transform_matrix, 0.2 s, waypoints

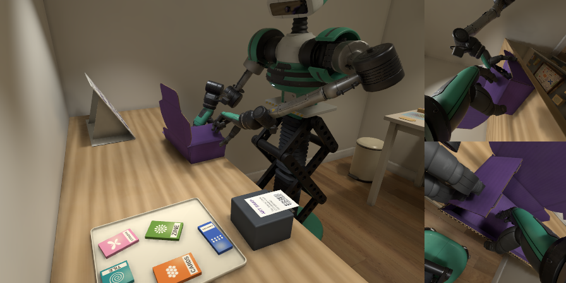R 412 -64 37, -33 -3 -94, 94 5 -33, 77, tips 20 16 126, 21 105 125, 4 111 124, -12 107 121, -28 103 103. L 433 74 102, 53 -38 -75, 14 92 -37, 65, tips 15 -5 125, 23 -82 125, 6 -89 126, -10 -40 66, -21 -39 59. Base. Camera 858 893 475, -40 -83 -39, -90 43 1
right matrix: -0.059 0.944 -0.326 0.412 0.998 0.052 -0.029 -0.064 -0.011 -0.327 -0.945 0.037; gripper: 0.077; thumb: 0.020 0.016 0.126; index: 0.021 0.105 0.125; middle: 0.004 0.111 0.124; ring: -0.012 0.107 0.121; little: -0.028 0.103 0.103
left matrix: -0.833 0.142 0.535 0.433 -0.090 0.919 -0.384 0.074 -0.546 -0.368 -0.753 0.102; gripper: 0.065; thumb: 0.015 -0.005 0.125; index: 0.023 -0.082 0.125; middle: 0.006 -0.089 0.126; ring: -0.010 -0.040 0.066; little: -0.021 -0.039 0.059
base: 0.000 0.000 0.000

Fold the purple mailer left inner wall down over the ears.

right matrix: -0.063 0.931 -0.359 0.410 0.998 0.057 -0.027 -0.067 -0.005 -0.360 -0.933 0.029; gripper: 0.075; thumb: 0.019 0.017 0.126; index: 0.021 0.106 0.124; middle: 0.005 0.111 0.125; ring: -0.012 0.107 0.122; little: -0.028 0.105 0.102
left matrix: -0.882 0.122 0.456 0.437 -0.091 0.904 -0.418 0.053 -0.463 -0.410 -0.786 0.085; gripper: 0.069; thumb: 0.015 -0.005 0.124; index: 0.024 -0.092 0.125; middle: 0.006 -0.089 0.125; ring: -0.010 -0.041 0.065; little: -0.021 -0.040 0.058
